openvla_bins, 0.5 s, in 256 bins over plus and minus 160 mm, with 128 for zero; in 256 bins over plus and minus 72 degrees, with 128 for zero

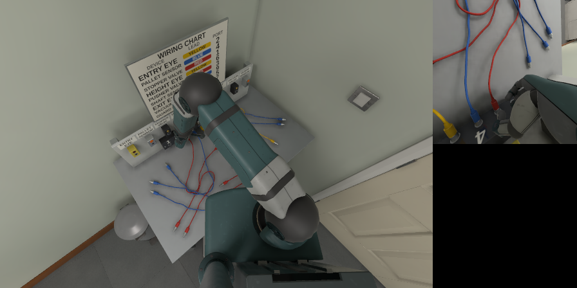R -164 -40 995, 9 -35 93, -53 78 35, 15, tips 17 26 107, 17 68 108, 7 43 74. Camera 941, 0 -47 -88

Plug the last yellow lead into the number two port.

159 141 122 104 154 188 39 128 128 128 128 128 128 128 128 128
